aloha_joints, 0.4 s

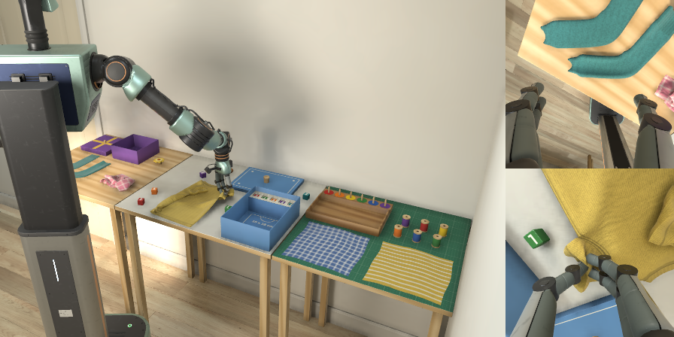R joints -14 48 78 49 -71 -43, 310 -559 846, -6 -4 -100, 82 56 -7, 0, tips 0 -10 145, 12 3 147, -12 3 146. L joints 24 0 77 0 -101 90, 544 237 946, 0 0 -100, 0 -100 0, 126, tips 0 75 145, 12 -74 147, -12 -74 147. Torso joints 881. Base. Camera -1449 -622 1819, 90 -3 -44, -3 -100 0
[0.417, 0.000, 1.348, -0.001, -1.765, 1.571, 1.00, 0.000, 0.075, 0.145, 0.012, -0.074, 0.147, -0.012, -0.074, 0.147, -0.252, 0.846, 1.359, 0.851, -1.236, -0.754, 0.00, 0.000, -0.010, 0.145, 0.012, 0.003, 0.147, -0.012, 0.003, 0.146, 0.881, 0.000, 0.000, 0.000]

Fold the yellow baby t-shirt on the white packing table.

[0.417, 0.000, 1.348, -0.001, -1.765, 1.571, 1.00, 0.000, 0.075, 0.145, 0.012, -0.074, 0.147, -0.012, -0.074, 0.147, -0.200, 0.796, 1.438, 0.704, -1.384, -0.830, 0.00, 0.000, 0.014, 0.132, 0.012, -0.016, 0.136, -0.012, -0.015, 0.136, 0.881, 0.000, 0.000, 0.000]
